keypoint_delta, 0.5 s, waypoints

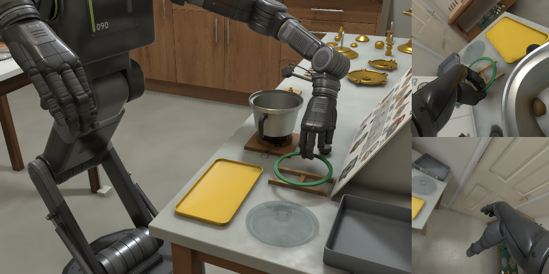R -218 265 613, 0 100 0, 76 0 -65, 96, tips 15 -12 123, 21 106 124, 4 106 125, -13 107 122, -28 104 102. L 239 533 947, 0 100 0, 40 0 91, 5, tips 15 -37 124, 24 -57 126, 7 -57 125, -10 -40 59, -21 -39 54. Base. Camera 584, -1 46 89, 100 3 0

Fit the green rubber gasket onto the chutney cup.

R500500500 L482409536491500496508500501t502483494i498509497m499509496r499498498l500499498 B500500500
